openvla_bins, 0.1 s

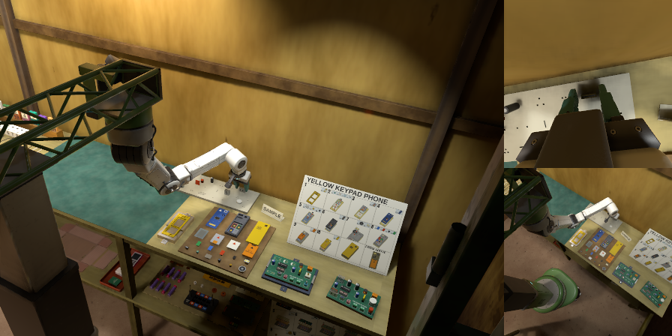R -48 92 1965, 9 57 81, 92 27 -29, 41. Base. Camera 2084, 7 -82 -57

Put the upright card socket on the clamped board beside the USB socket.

128 128 128 128 128 128 67 128 128 128
